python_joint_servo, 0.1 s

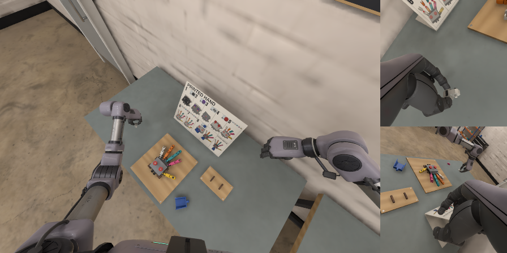R joints -4 76 132 103 -70 -47, 350 -311 298, 0 0 -100, 9 100 0, 13, tips 15 27 124, 22 67 126, 5 44 74, -11 40 66, -27 38 59. L joints 23 20 77 32 -87 -57, 523 401 83, -13 28 -95, -59 75 30, 4, tips 14 -34 124, 22 -61 126, 5 -45 63, -12 -43 56, -28 -40 51. Torso joints 604. Base. Camera 218 6 843, 39 4 -92, 11 -99 0
right.servo_j([-0.062, 1.323, 2.312, 1.800, -1.229, -0.815])
right.gripper.move(0.013)
right.move_thumb(0.015, 0.027, 0.124)
right.move_index(0.022, 0.067, 0.126)
right.move_middle(0.005, 0.044, 0.074)
right.move_ring(-0.011, 0.040, 0.066)
right.move_little(-0.027, 0.038, 0.059)
left.servo_j([0.396, 0.342, 1.342, 0.565, -1.510, -0.998])
left.gripper.move(0.004)
left.move_thumb(0.014, -0.034, 0.124)
left.move_index(0.022, -0.061, 0.126)
left.move_middle(0.005, -0.045, 0.063)
left.move_ring(-0.012, -0.043, 0.056)
left.move_little(-0.028, -0.040, 0.051)
torso.move(0.604)
base.move(0.000, 0.000, 0.000)

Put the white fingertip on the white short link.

right.servo_j([-0.074, 1.341, 2.315, 1.808, -1.210, -0.820])
right.move_index(0.022, 0.067, 0.125)
right.move_ring(-0.011, 0.040, 0.065)
right.move_little(-0.027, 0.038, 0.060)
left.servo_j([0.389, 0.344, 1.351, 0.567, -1.512, -0.995])
left.gripper.move(0.000)
left.move_thumb(0.018, -0.048, 0.119)
left.move_index(0.021, -0.046, 0.120)
left.move_little(-0.027, -0.040, 0.051)
base.move(-0.009, 0.003, -0.022)
